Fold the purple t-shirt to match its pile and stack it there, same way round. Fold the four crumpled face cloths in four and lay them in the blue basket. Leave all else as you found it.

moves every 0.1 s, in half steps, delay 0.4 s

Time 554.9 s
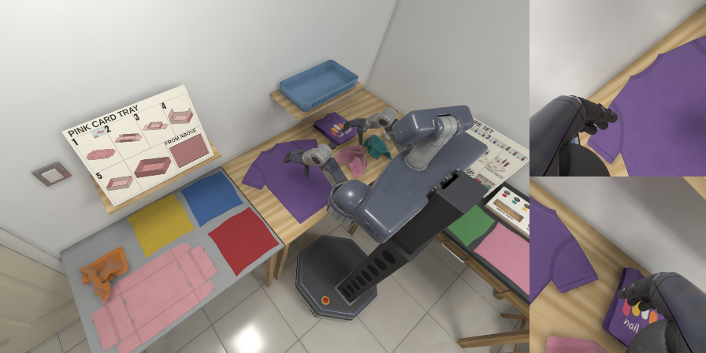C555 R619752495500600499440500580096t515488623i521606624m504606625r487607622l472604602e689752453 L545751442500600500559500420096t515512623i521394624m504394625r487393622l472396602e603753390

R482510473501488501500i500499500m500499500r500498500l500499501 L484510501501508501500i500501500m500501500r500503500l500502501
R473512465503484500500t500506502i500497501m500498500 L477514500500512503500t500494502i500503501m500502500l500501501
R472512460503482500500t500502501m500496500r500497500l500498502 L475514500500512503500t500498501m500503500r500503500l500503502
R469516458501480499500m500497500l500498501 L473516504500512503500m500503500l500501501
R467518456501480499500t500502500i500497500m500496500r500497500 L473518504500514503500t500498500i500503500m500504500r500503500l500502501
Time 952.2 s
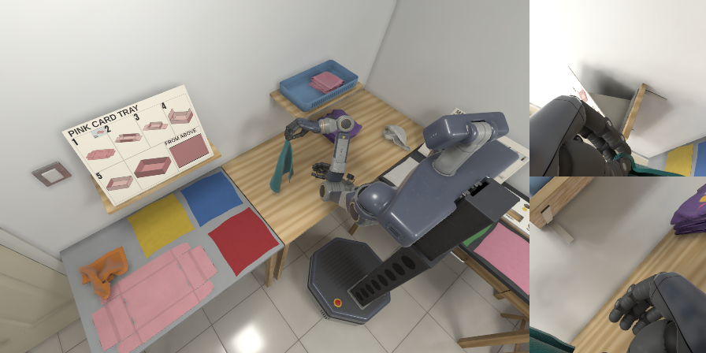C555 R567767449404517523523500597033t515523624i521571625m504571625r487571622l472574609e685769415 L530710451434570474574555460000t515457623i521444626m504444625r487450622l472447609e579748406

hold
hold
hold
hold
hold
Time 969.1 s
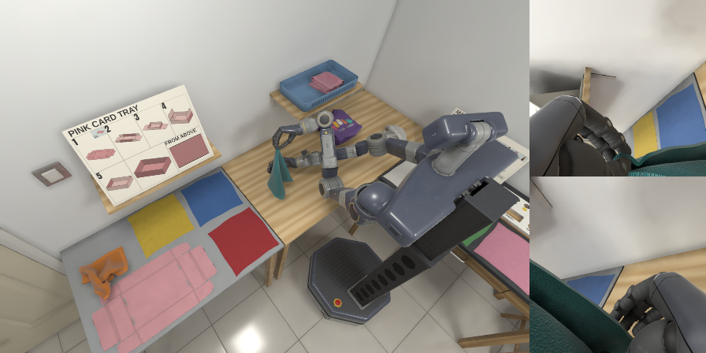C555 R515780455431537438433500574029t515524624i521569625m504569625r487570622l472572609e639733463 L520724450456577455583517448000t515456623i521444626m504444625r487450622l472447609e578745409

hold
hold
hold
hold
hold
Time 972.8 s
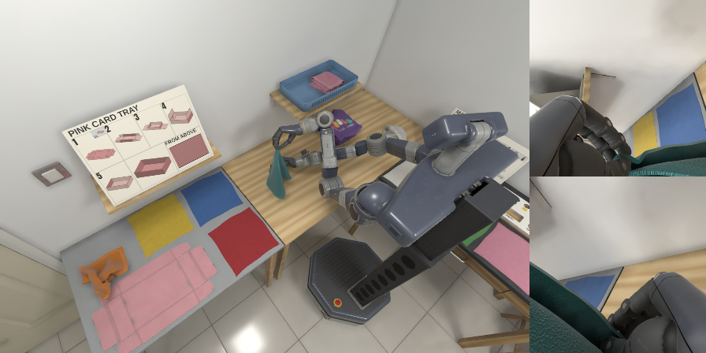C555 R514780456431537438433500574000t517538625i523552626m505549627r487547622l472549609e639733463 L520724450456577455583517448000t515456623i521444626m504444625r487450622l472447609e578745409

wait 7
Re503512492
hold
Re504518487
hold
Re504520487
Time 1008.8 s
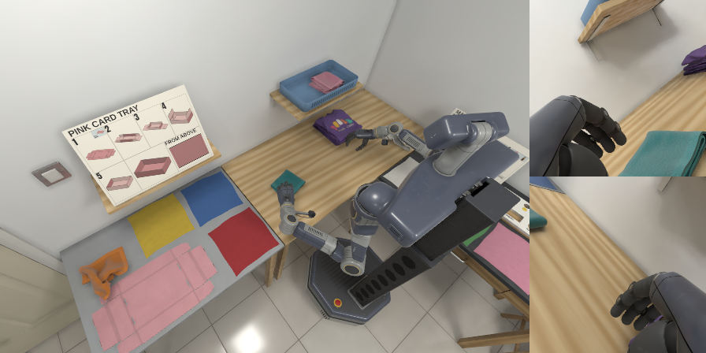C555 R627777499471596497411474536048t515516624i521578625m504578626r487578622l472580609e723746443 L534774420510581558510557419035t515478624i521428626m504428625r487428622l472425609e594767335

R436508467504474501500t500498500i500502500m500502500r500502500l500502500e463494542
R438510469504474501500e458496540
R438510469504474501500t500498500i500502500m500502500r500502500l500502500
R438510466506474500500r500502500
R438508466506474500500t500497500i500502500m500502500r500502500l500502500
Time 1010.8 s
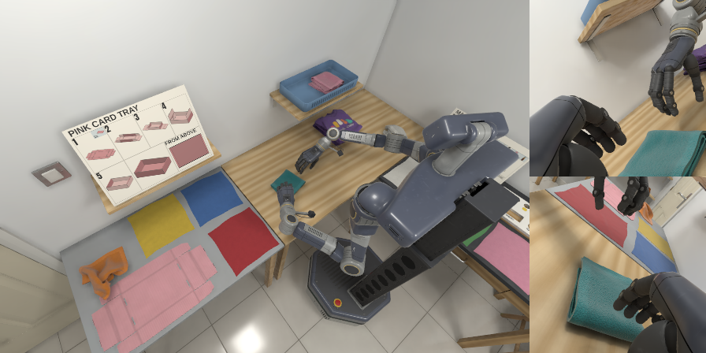C555 R558790466479597486424475441068t515505624i521588625m504588625r487588622l473589609e657737470 L534775420510581558510557419035t515478624i521428626m504428625r487428622l472425609e594767335

hold
hold
R499506499
R497512497t501500500
R497518497
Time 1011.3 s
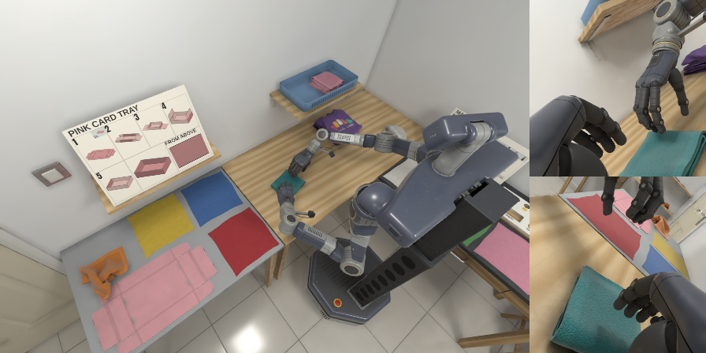C555 R551791463479597486429475434069t515505624i521589625m503589625r487590622l473588610e651735469 L534774420510581558510557419035t515478624i521428626m504428625r487428622l472425609e594767335

R496520496t500501500i500499500r500499500l499503499
R493522496
R494522497
R496518496499500501500
R496514496t500503500i500498500m501497500r500497500l499500500
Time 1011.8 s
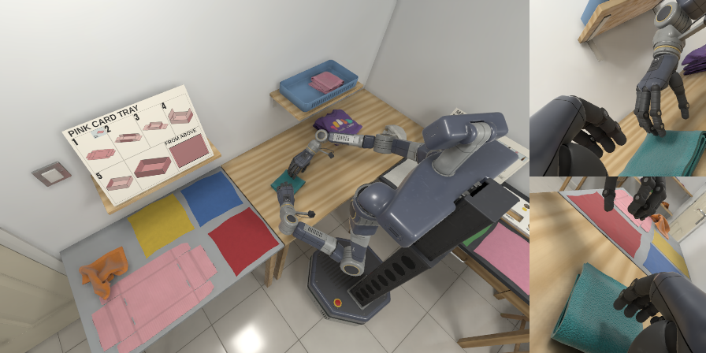C555 R550794462479597486429475434069t515505624i521589625m503589625r487590622l473588610e648736467 L534775420511581558510557419035t515478624i521428626m504428625r487428622l472425609e594767335

R497508497499500501500t500505500m501499500
R499502499497500503500t500503500i500497500m500497500r500497500
R499500496497500506500t500503500m500499500r500497500l500500499
R497502494497500506500t500508500i500495500m500497500r500495500l500497499
R499502496496500504500t501514499i500493500m500496499l500498499
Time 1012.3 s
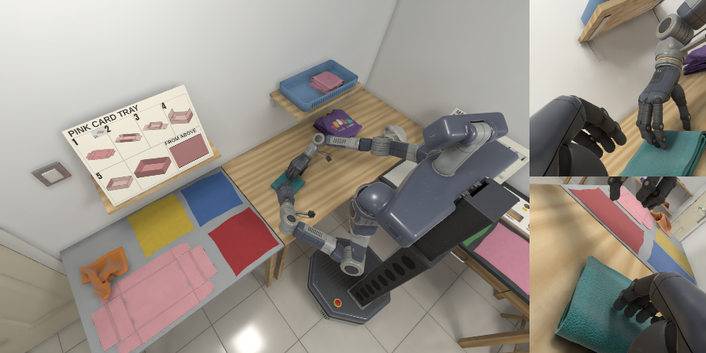C555 R548799462479597485429474434065t515506624i521587625m504587625r487587622l473586610e645737464 L534774420511581558510557419035t515478624i521428626m504428625r487428622l472425609e594767335

R500502494496500504500t501514499i500493500m500495499r500495500l500497499
R499500493494500506500t501515498i500491499m500493499r500494500l500496499
R499498496494500506500t500513498i500490499m500492500r500493500l500494500
R499498496494500506500t500511498i500491499m500492500r500493500l500493500
R499498496496500507500t500509498i500492499m500493499r500493500l500493500
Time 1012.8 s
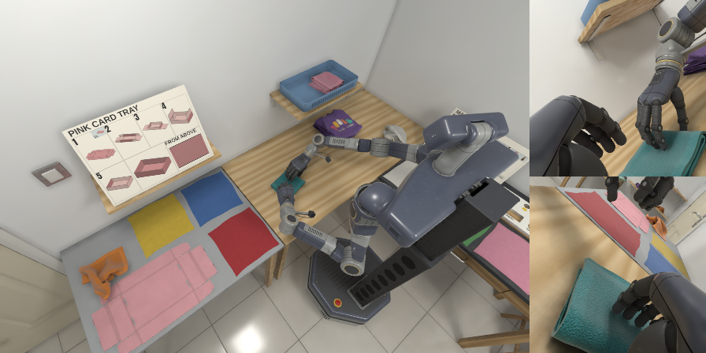C555 R547799461476595482430470435050t515517624i521580625m504583625r487582622l473582610e644738463 L534775420511581558510557419035t515478624i521428626m504428625r487428622l472425609e594767335

R499500496496500507500i500494499m500494499r500493500l500493500
R499500496493500507500t500504500i500494500m500495500r500494500l500494500
R500498497493500507500m500496500r500495500
R500498497494500506500t500504499i500495499m500496500l500497500
R500498494496500504500t500504499i500496499m500496500r500496500l500496500
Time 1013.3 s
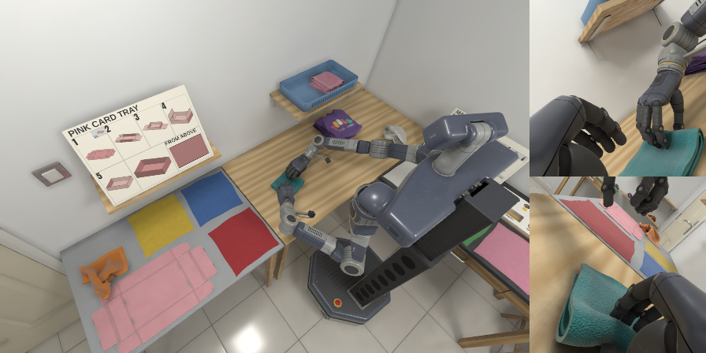C555 R546799460470593478432463436022t516533621i521568624m504572624r487571622l473573609e643739461 L534775420511581558510557419035t515478624i521428626m504428625r487428622l472425609e594767335

R499496496
R499496496t501503500i500497500m500498500r500497500l500497500
R499496496501500499500t501502500m500498500r500498500l500498500
Rt500501500r500498500l500498500
Rt500499501i500498500r500498500l500498500
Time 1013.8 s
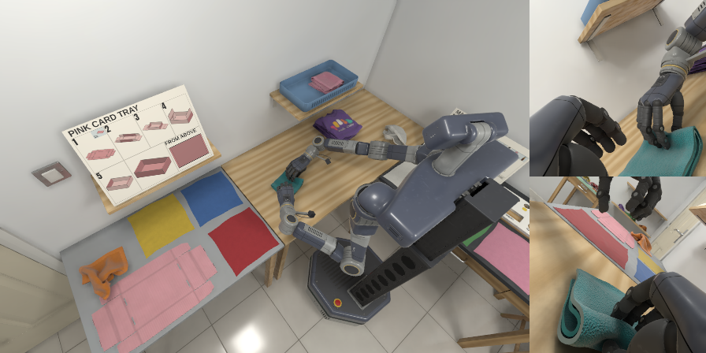C555 R545799459466590473434456439014t515536622i521564624m504566624r487564622l473566610e642740460 L534775420511581558510557419035t515478624i521428626m504428625r487428622l472425609e594767335

Rt500498501i500499500r500498500
Rt500498501r500498500l500498500
Rt500498501m500500501r500498500
Rt500498501i499500500
R506498500
Rm500499500r500499500l500499500
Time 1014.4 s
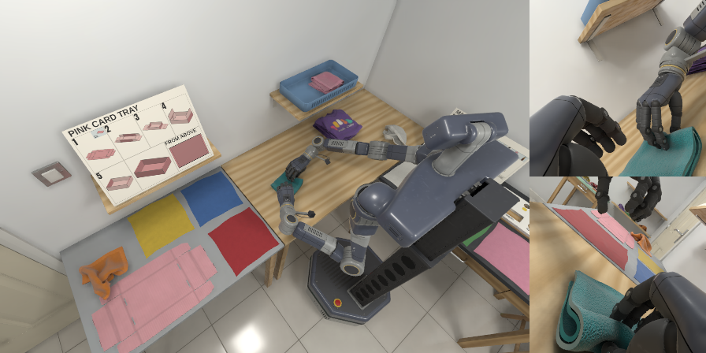C555 R544799458466590473434457438016t515533623i521563625m504564625r487560622l473562610e642740460 L534775420511581558510557419035t515478624i521428626m504428625r487428622l472425609e594767335

hold
Ri501500500
Rr500499500
hold
Rt500504499i500497500m500499500
Rt501510497i499494499m500497499
Rt502515495i499491497m500495498
Rt502515495i500492497r500499500l500499500
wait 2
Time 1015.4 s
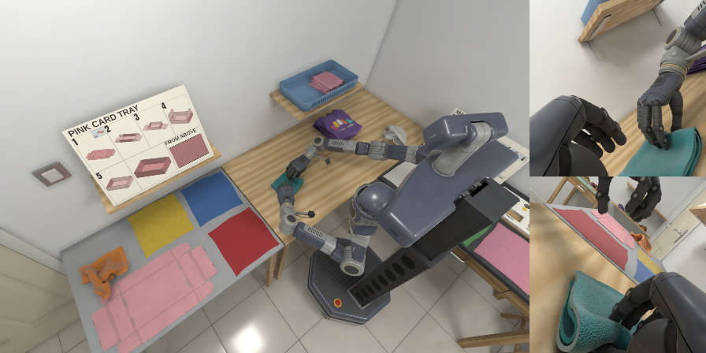C555 R545799458466590473434457438016t515532624i521563625m504563625r487558622l473560610e642740460 L534775420511581558510557419035t515478624i521428626m504428625r487428622l472425609e594767335

R506486500499502501500
R510474501497502503500i499493498m500497499
R511468503499502504500e525500517
R510468501497500503500
R508468500497500503500
R510466501496502504500r500499500l500499500
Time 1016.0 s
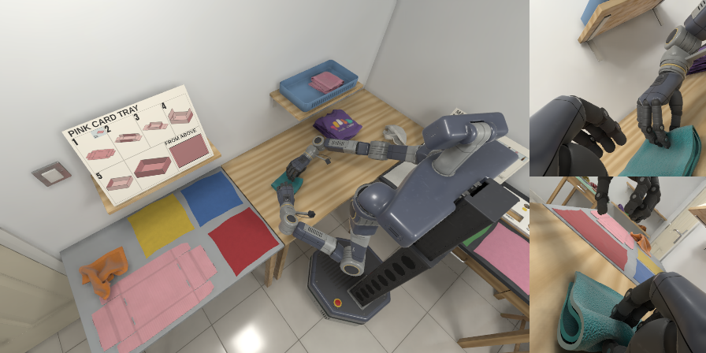C555 R545797458465590473434456439009t515537623i521560624m504561624r487558622l472559610e645741461 L534775420511581558510557419035t515478624i521428626m504428625r487428622l472425609e594767335

R523462508497504503500
R534456514497504503500
R540452517
R541452516496502501500
R540454517496504501500i500492498m500496499e544498516
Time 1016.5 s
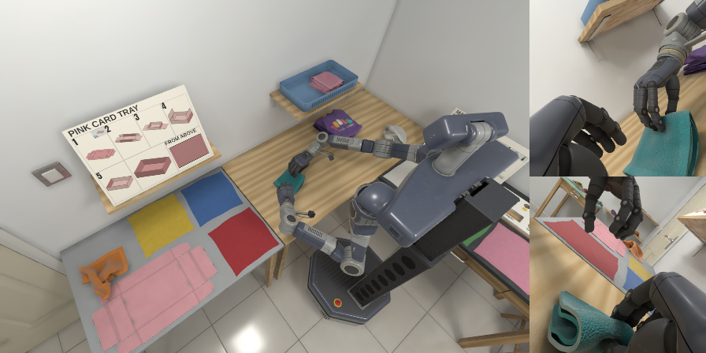C555 R548787460462588471434453442009t515537623i521561625m504561624r487557622l472559610e653741465 L534775420511581558510557419035t515478624i521428626m504428625r487428622l472425609e594767335

R538454516496504501500e544494516
R538452516497504500500
R540452517497504500500t502512496
R540454517497502503500r500499500
R538454516497502503500l500499500
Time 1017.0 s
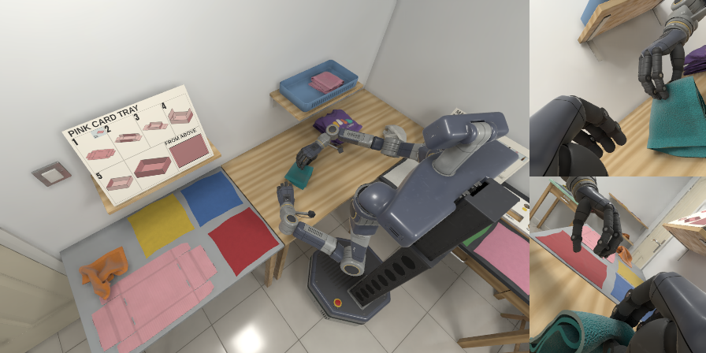C555 R558776464460587470433450445009t515537623i521560625m504561625r487557622l472558610e666742469 L534775420511581558510557419035t515478624i521428626m504428625r487428622l472425609e594767335

R538452516496504501500i499492498m500496499
R535454516
R523472508499502501500
Rt502513496i500491497m500495498r500499500
Rl500499500
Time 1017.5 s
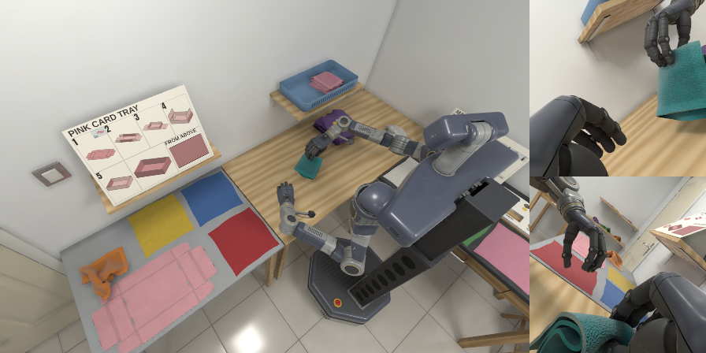C555 R568763469457585469432448448008t515537623i521560625m504561625r487556622l472558610e676741470 L534775420511581558510557419035t515478624i521428626m504428625r487428622l472425609e594767335

hold
hold
Rr500499499
Rt502514495i499491497
hold
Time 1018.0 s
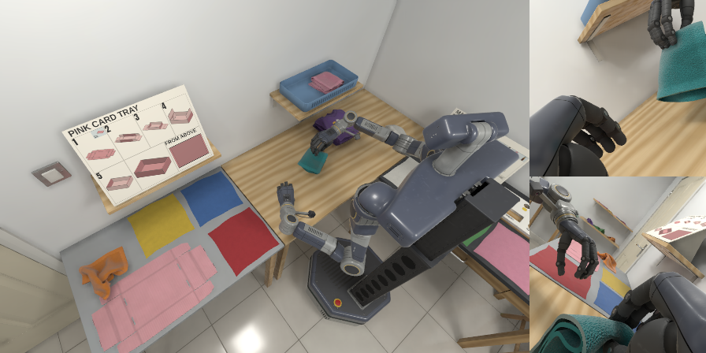C555 R571758471456584469432446450008t515537623i521560625m503560625r487556622l472557610e678741471 L534775420511581558510557419035t515478624i521428626m504428625r487428622l472425609e594767335

hold
hold
hold
hold
hold
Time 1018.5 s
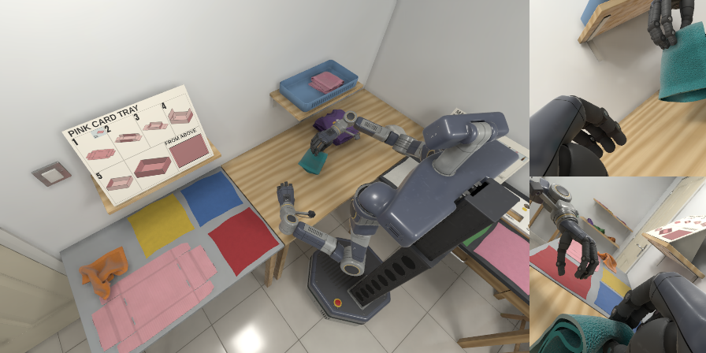C555 R571758471456584469432446450008t515537623i521560625m503560625r487555621l472557609e678741471 L534775420511581558510557419035t515478624i521428626m504428625r487428622l472425609e594767335

hold
hold
hold
hold
hold
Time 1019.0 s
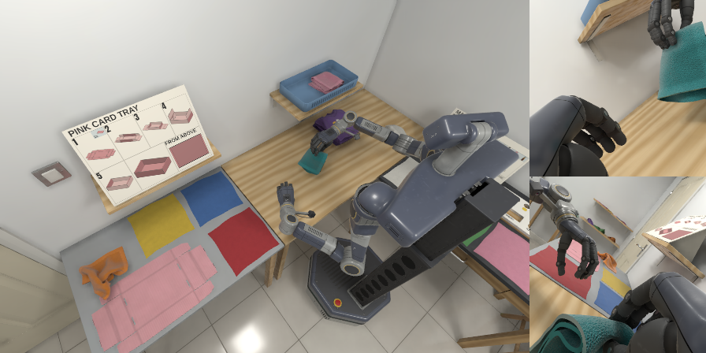C555 R571758471456584469432447450008t515537623i521560625m503560625r487555621l472557609e678741471 L534775420511581558510557419035t515478624i521428626m504428625r487428622l472425609e594767335

hold
hold
hold
hold
R507466513500502500500e506480514
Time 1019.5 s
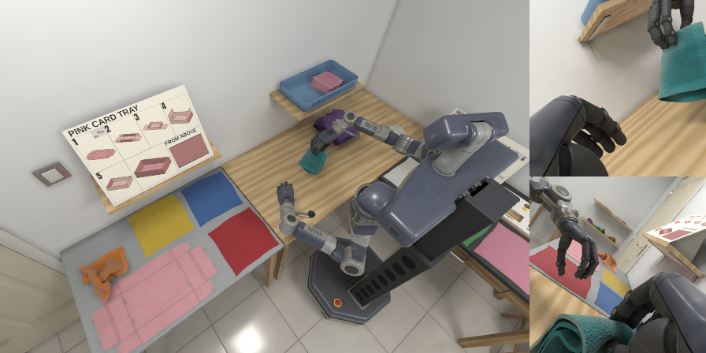C555 R571758471456584469432446450008t515537623i521560625m503560625r487555621l472557609e678741471 L534775420511581558510557419035t515478624i521428626m504428625r487428622l472425609e594767335

R514432525500504500500e510466524
R517420531500506500500e508464525
R516422530500506500500e507464524
R514422528500506500500e504462524
R514422528500504500500e503460523
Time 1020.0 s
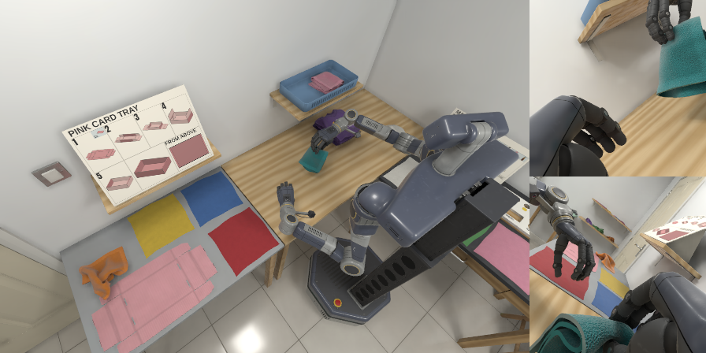C555 R573749474456585470431447452008t515537623i521560625m503560625r487555621l472557609e679737473 L534775420511581558510557419035t515478624i521428626m504428625r487428622l472425609e594767335

R516422530500504500500e501458521
R516420530500506500500e503456520
R517422528500506500500e501458518
R516422527500506500500e500456517
R514422528500506500500e499454516
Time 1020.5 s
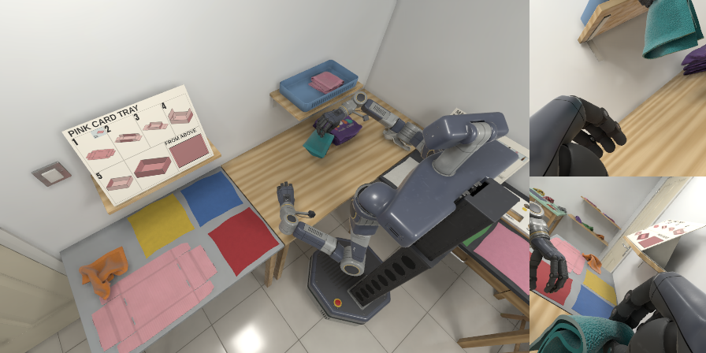C555 R577728483455585472428447455008t514537623i521560625m503560625r487555621l472557609e681727479 L534774420511581558510557419035t515478624i521428626m504428625r487428622l472425609e594767335

R513428527500504500500e496456513
R507456516e496472507
R503484503
hold
hold
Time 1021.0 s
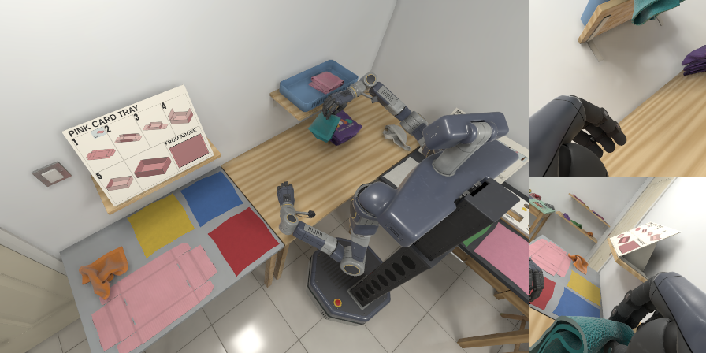C555 R580708491453585474426447459008t514537623i521560625m503560625r487555621l472557609e681715484 L534774420510581558510557419035t515478624i521428626m504428625r487428622l472425609e594767335

hold
hold
hold
R500500497
hold
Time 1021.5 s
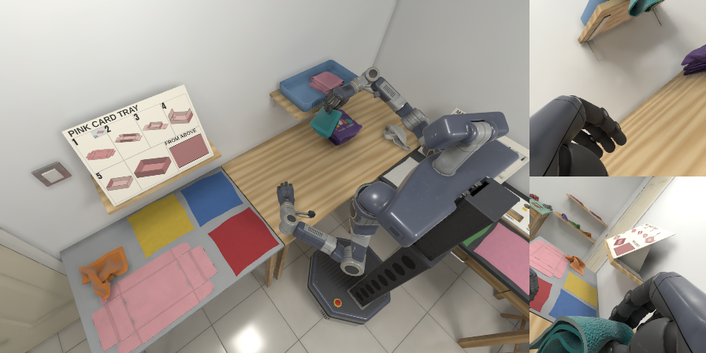C555 R580707491454585474426447459008t514537623i521560625m503560625r487555621l472557609e681713484 L534775420510581558510557419035t515478624i521428626m504428625r487428622l472425609e594767335

hold
hold
R501496499 L501496499
R501488499e500490500 L501488499e499490504
R501474499e500476500 L501476499e500476503
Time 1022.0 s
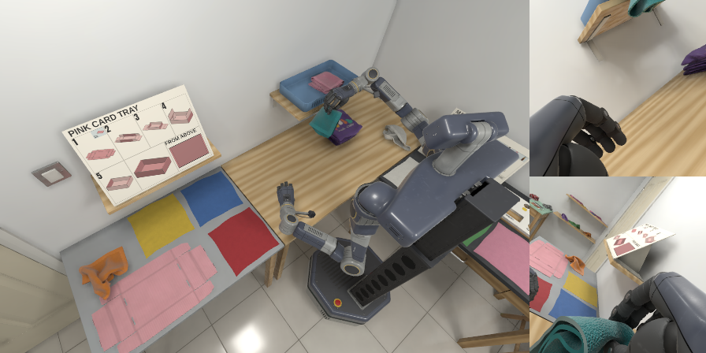C555 R580708491454585474426447459008t514537623i521560625m503560625r487555621l472557609e681713484 L534775420510581558510557419035t515478624i521428626m504428625r487428622l472425609e594767335

R503462497e500464500 L501462499e500464503
R503452497e500458500 L503454497e500460506
R501446499e499454501 L503448497e500460508
R500450497e499454501 L501450499e497462508
R500458497e500460500 L500458500e499462504
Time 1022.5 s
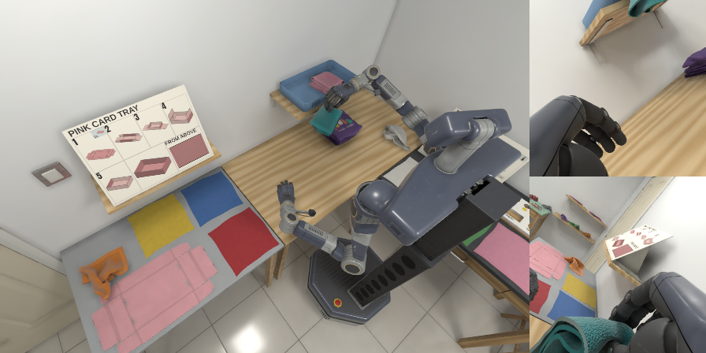C555 R580701491454585474426447459008t514537623i521560625m503560625r487555621l472557609e681708484 L534768420510581558510557419035t515478624i521428626m504428625r487428622l472425609e594762335

R501462499e500464500 L501462499e500460503
R501460499e500462500 L500460497e500460503
R503458497e500460500 L500458497e500460503
R503456497e500460500 L501458499e500460503
R501458499e500460500 L503460497e500460503
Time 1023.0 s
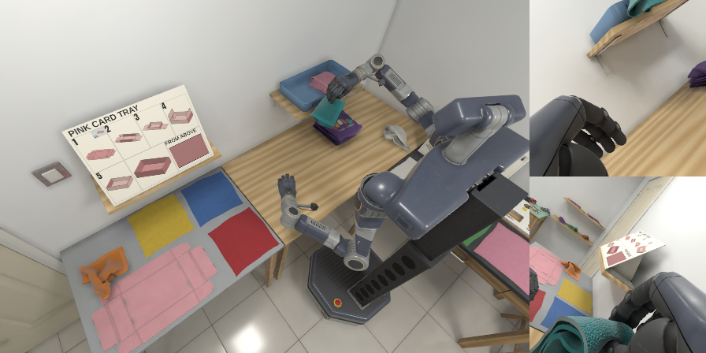C555 R580690491454585474426447459008t514537623i521560625m503560625r487555621l472557609e681696485 L534757420510581558510557419035t515478624i521428626m504428625r487428622l472425609e594751336

R500460497e500462500 L503462497e499460501
R500460497e499462499 L501460499e499460501
R500460497e499462499 L501460499e500460503
R501460499e500460500 L501460499e500460503
R501460499e500462500 L501462499e499460501
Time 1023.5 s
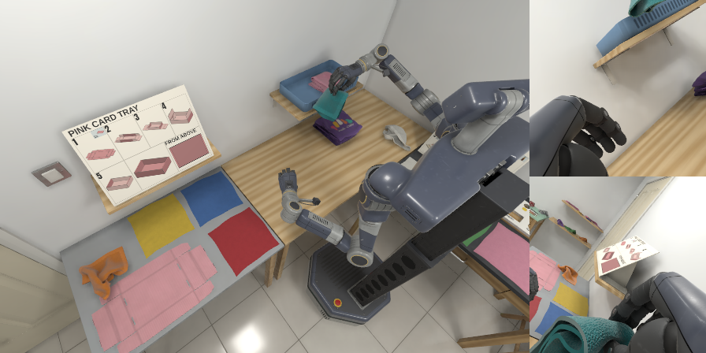C555 R580678491453585474426447459008t514537623i521560625m503560625r487555621l472557609e681685485 L534745420511581558510557419035t515478624i521428626m504428625r487428622l472425609e594740336

R503466497e501466499 L501468499e500460497
R503480497e503476497 L501480499e500468497
hold
hold
R500498497
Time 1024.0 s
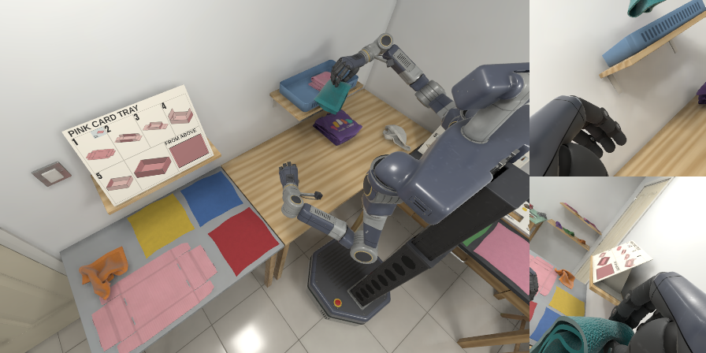C555 R580668491453585474426447459008t514537623i521560625m503560625r487555621l472557609e681675484 L534735420510581558510557419035t515478624i521428626m504428625r487428622l472425609e594729335

hold
hold
B501500500
B508500500
B519500500
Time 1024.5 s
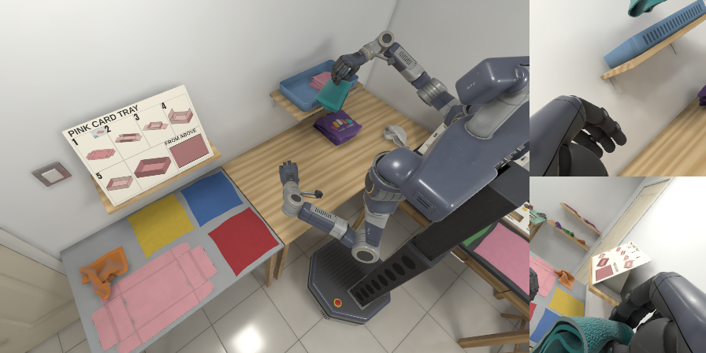C555 R580668491454585474426447459008t514537623i521560625m503560625r487555621l472557609e681673484 L534735420511581558510557419035t515478624i521428626m504428625r487428622l472425609e594727335

B530500500
B539500500
B546500500
B549500500
B549500500
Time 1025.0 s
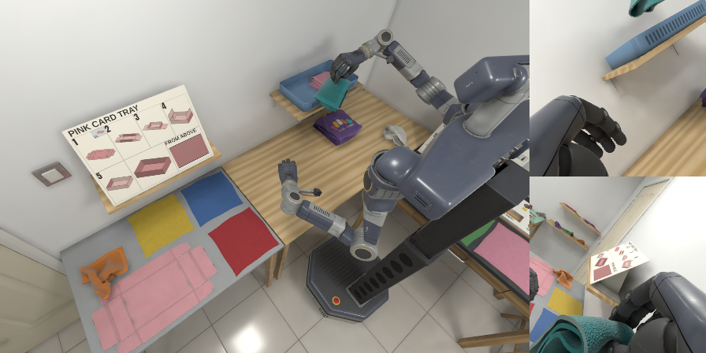C555 R577667496453585475426447458008t514537623i521560625m503560625r487555621l472557609e677673490 L531734425510580559510558419035t515478624i521428626m504428625r487428622l472425609e590727341

B546500500
B541500500
B534500500
B524500500
B513500500
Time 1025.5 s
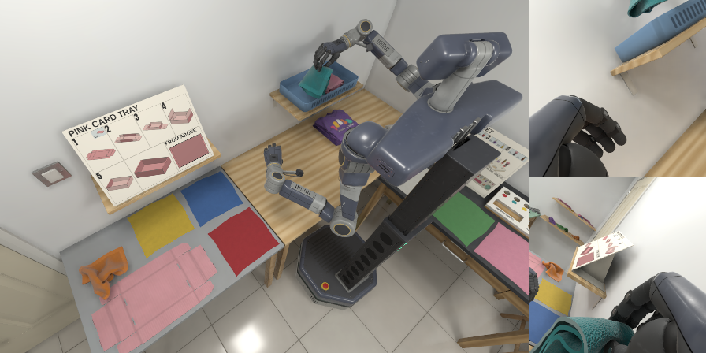C555 R562668520454585474426447459008t514537623i521560625m503560625r487555621l472557609e663673512 L516735449511581558510557419035t515478624i521428626m504428625r487428622l472425609e576727363

hold
R506494492501502501500 L506496492
hold
R500500500
hold
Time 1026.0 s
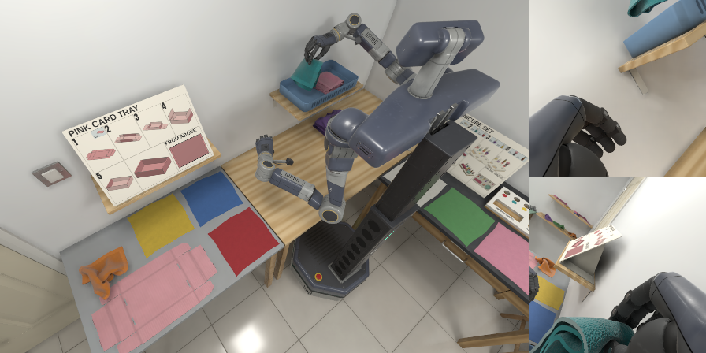C555 R556668529454585474426447459008t514537623i521560625m503560625r487555621l472557609e657674522 L510735458511581558510557419035t515478624i521428626m504428625r487428622l472425609e570727372

hold
hold
hold
hold
L503498497
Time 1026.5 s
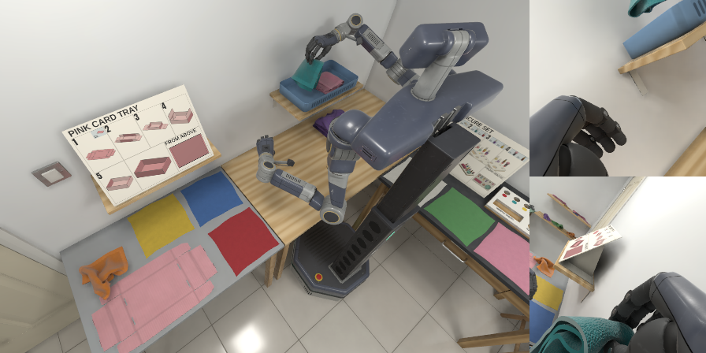C555 R556668529453585475426447459008t514537623i521560625m503560625r487555621l472557609e657674521 L510735458511581558510557419035t515478624i521428626m504428625r487428622l472425609e570727372

hold
hold
hold
hold
hold
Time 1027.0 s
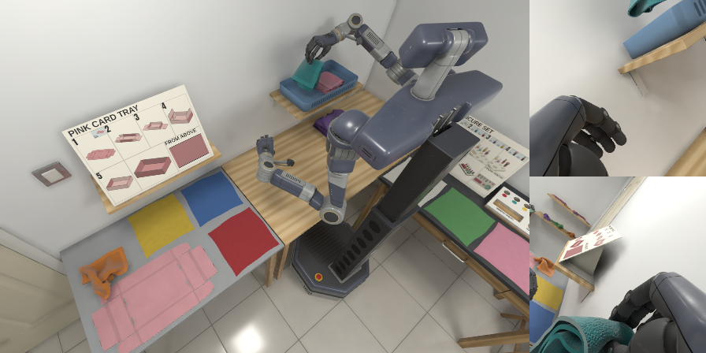C555 R556668528453585475426447459008t514537623i521560625m503560625r487555621l472557609e657674521 L510734458510581558510557419035t515478624i521428626m504428625r487428622l472425609e570727372

R501518496
R500540497
R501550499 L501500499
R501548499
R500546497
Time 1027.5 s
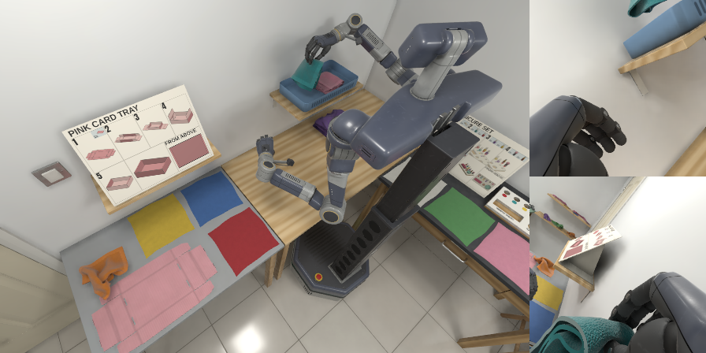C555 R556669528453585475426447459008t514537623i521560625m503560625r487555621l472557609e657675521 L510734458510581558510557419035t515478624i521428626m504428625r487428622l472425609e570727372

R499542496e504518493
R490526487
R479508479
R472502475
R470500476
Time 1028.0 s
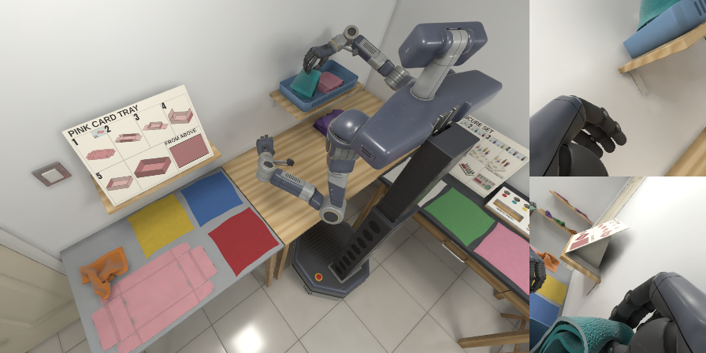C555 R555683528453585475426447459008t514537623i521560625m503560625r487555621l472557609e658682519 L510735458511581558510557419035t515478624i521428626m504428625r487428622l472425609e570727372

R472500477
R475502477
R487510484
R499518493499500501500
R504524499e504510496
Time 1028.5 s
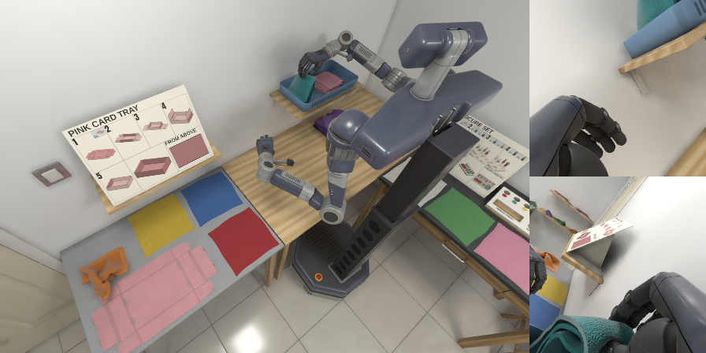C555 R548684523453585475426447459008t514537623i521560625m503560625r487555621l472557609e654683518 L510735458510581558510557419035t515478624i521428626m504428625r487428622l472425609e570727372

R504524501499500501500
R511524506500500503500
R520524511499500504500
R523524514
R524524516
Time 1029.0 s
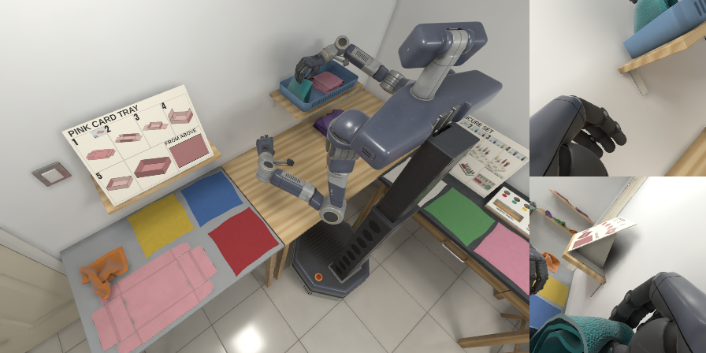C555 R546689521453584474426446459008t514537623i521560625m503560625r487555621l472557609e654686517 L510735458510581558510557419035t515478624i521428626m504428625r487428622l472425609e570727372

R525524517
R528524517
R528526517
R527526518
R527524518e514502497
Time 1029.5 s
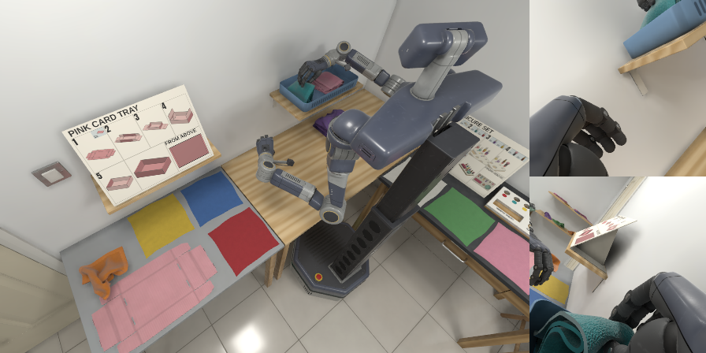C555 R552696526451583473427444460008t514537623i521560625m503560625r487555621l472557609e657691515 L510735458510581558510557419035t515478624i521428626m504428625r487428622l472425609e570727372

R528524517
R530524518500500500500
R528522520
R525518517
R523514514
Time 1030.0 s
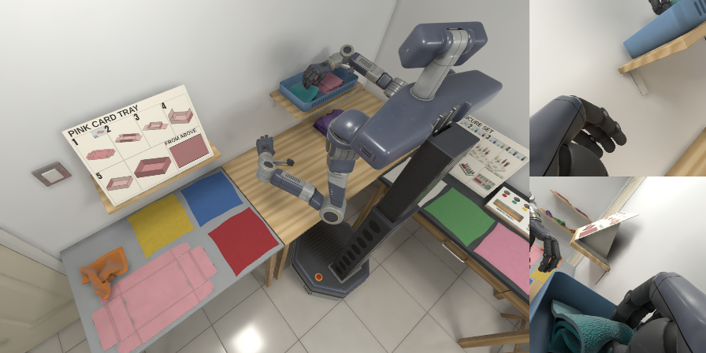C555 R559704531451583473427444460008t514537623i521560625m503560625r487555621l472557609e661693513 L510735458511581558510557419035t515478624i521428626m504428625r487428622l472425609e570727372

R521512513
R520512511
R513508507
hold
hold
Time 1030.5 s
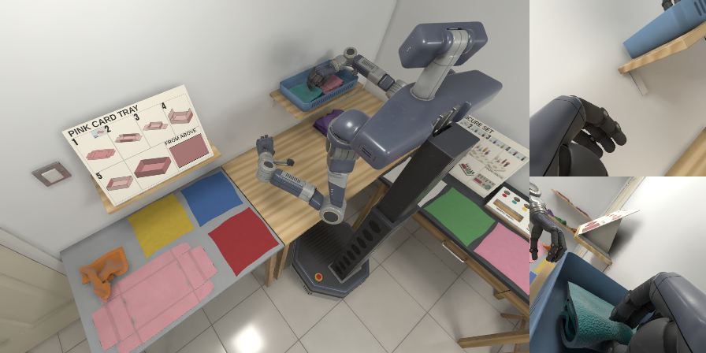C555 R566709536451583473427444460008t514537623i521560625m503560625r487555621l472557609e663695512 L510735458510581558510557419035t515478624i521428626m504428625r487428622l472425609e570727372

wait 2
R500496497504500493500t502512496i499492497
R497494497507500487500t502510497i500493498m501496499
R496492496510500484500t502506498i500496498m501498499r500502500l500502500
R496492496510500484500t501498500i500501500m500502500r500506500l500507500e500472517
R496492496508500483500t501488501i500510500m500509500r500514500l500514500e499470516
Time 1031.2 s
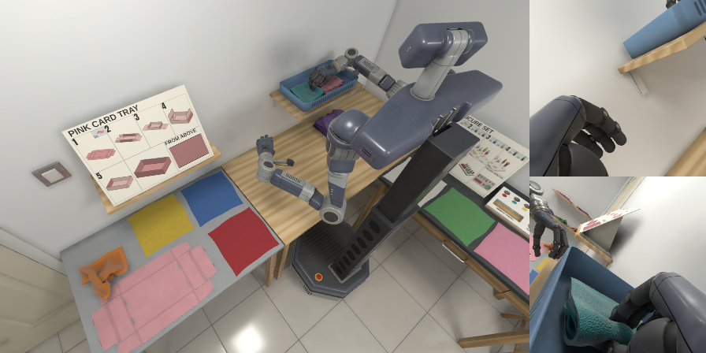C555 R567710537451583473427445460008t514537623i521560625m503560625r487555621l472557609e663694512 L510735458510581558510557419035t515478624i521428626m504428625r487428622l472425609e570727372

R497494497507502484500t501487501i500510500m500510500l501510500e496474513
R499496496506500492500t501488501i500510500m500508500r500509500l501508500
Rt500495500i500504500m500503500l500504500
R501498499t500499500i499500500
Rt500501500i500499500
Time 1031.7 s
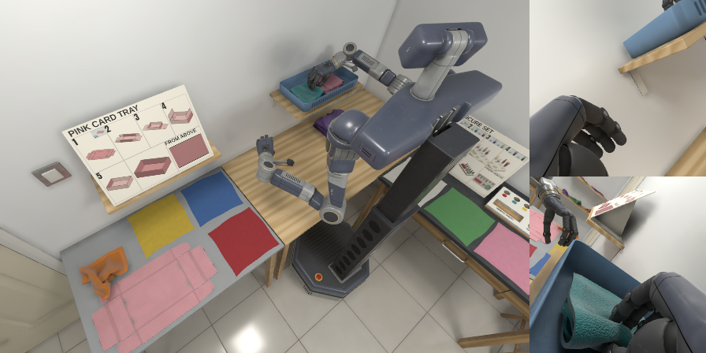C555 R566709537466592481419461456025t515527624i521567625m504567625r487567621l472568610e663687516 L510735458510581558510557419035t515478624i521428626m504428625r487428622l472425609e570727372

R507492501t500501500i500499500
R511488506
R513484507
R514484506i500501500m500501500r500501500l500502500
R514478506
